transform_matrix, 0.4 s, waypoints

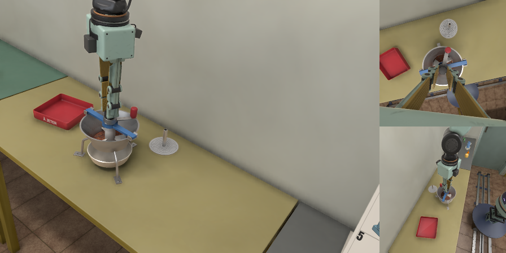R 653 158 191, 0 1 -100, -36 -93 -1, 27. Camera 71 -470 714, 71 44 -55, 59 -80 12
matrix: 0.931 -0.365 0.000 0.653 -0.365 -0.931 0.006 0.158 -0.002 -0.005 -1.000 0.191; gripper: 0.027

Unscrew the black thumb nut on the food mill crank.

matrix: 1.000 0.000 0.000 0.652 0.000 -1.000 0.006 0.157 0.000 -0.006 -1.000 0.191; gripper: 0.000
